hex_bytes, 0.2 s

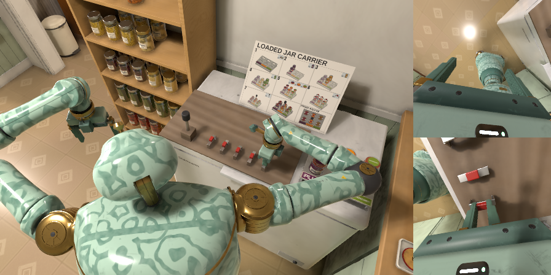R 199 911 559, -1 100 0, 53 1 85, 21. L -398 720 552, 0 100 0, 99 0 10, 110. Base. Camera 968, -3 80 60, 100 4 0

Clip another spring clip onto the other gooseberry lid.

7B682A6857F47FE9D1E96800800800800800800000800800800
